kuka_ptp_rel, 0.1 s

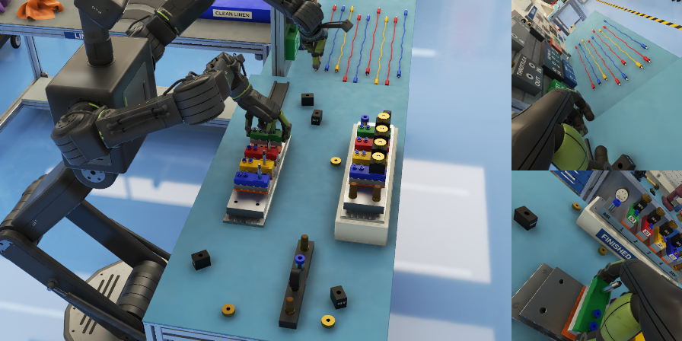R joints 115 2 -104 108 74 -80 108, 412 84 76, -1 0 -100, 100 0 -1, 79, tips 15 1 124, 23 95 126, 6 95 125, -10 42 56, -22 42 51. L joints 130 42 -134 90 87 -99 123, 508 389 131, 0 3 -100, -3 -100 -3, 24, tips 17 -20 106, 16 -74 107, 7 -44 74, -10 -40 66, -21 -39 60. Torso joints 334. Base. Camera 722 -1368 1122, -18 77 -62, 98 21 -3

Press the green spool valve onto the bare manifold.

R: GRIP(63.6)
